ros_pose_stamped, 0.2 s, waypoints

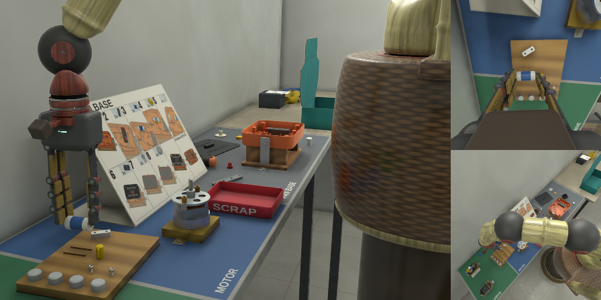R 514 484 92, 0 1 -100, -96 -30 -1, 45. Base. Camera -88 995 414, 49 -83 -27, -86 -51 0
pose: {position: {x: 0.5143, y: 0.4839, z: 0.0922}, orientation: {x: -0.805, y: 0.594, z: 0.003, w: 0.006}}
gripper: {position: 0.0446}
base: {forward: 0.0000, left: 0.0000, turn_left: 0.000}

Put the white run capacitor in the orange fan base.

pose: {position: {x: 0.5135, y: 0.4641, z: 0.1408}, orientation: {x: -0.829, y: 0.559, z: 0.003, w: 0.005}}
gripper: {position: 0.0351}
